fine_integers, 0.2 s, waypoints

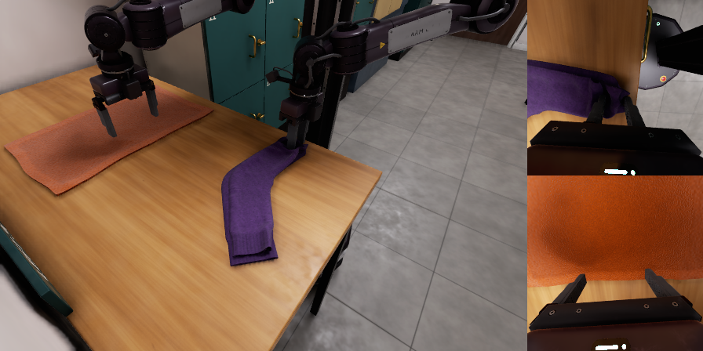R 360 -363 862, -1 -5 -100, -96 28 0, 108. L 230 17 815, 6 -2 -100, -94 34 -6, 34. Base. Camera 801 133 1227, -69 -24 -68, -35 94 2
35956,-36311,86199,18657,-24777,547,10763,22989,1746,81522,-17854,25445,-775,3374,0,0,0

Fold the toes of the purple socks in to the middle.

35987,-36327,86233,18657,-24777,541,10853,24462,1226,81122,-17873,25498,-651,2229,-7,4,0
